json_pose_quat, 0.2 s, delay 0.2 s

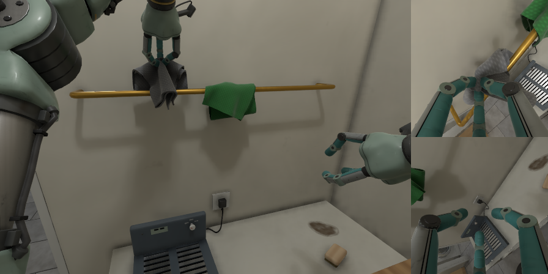R 606 -28 1104, 58 58 -57, -40 -41 -82, 47, tips 0 -31 147, 27 16 147, -27 16 146. L 564 433 1340, 48 48 -73, 36 -87 -34, 6, tips 0 8 147, 9 -7 147, -11 -7 147. Head 29 19. Camera 108 45 1315, 83 45 -33, 48 -88 0
{"right": {"position": [0.606, -0.028, 1.104], "rotation": [0.427, -0.821, 0.336, -0.177], "gripper": 0.047, "thumb": [0.000, -0.031, 0.147], "index": [0.027, 0.016, 0.147], "middle": [-0.027, 0.016, 0.146]}, "left": {"position": [0.564, 0.433, 1.340], "rotation": [0.222, -0.923, -0.123, -0.289], "gripper": 0.006, "thumb": [0.000, 0.008, 0.147], "index": [0.009, -0.007, 0.147], "middle": [-0.011, -0.007, 0.147]}, "head": [0.498, 0.331]}

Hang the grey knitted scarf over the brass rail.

{"right": {"index": [0.028, 0.016, 0.147]}, "left": {"position": [0.563, 0.433, 1.295], "rotation": [0.195, -0.938, -0.126, -0.256], "gripper": 0.032, "thumb": [0.000, -0.019, 0.127], "index": [-0.023, 0.014, 0.118], "middle": [0.022, 0.012, 0.119]}}
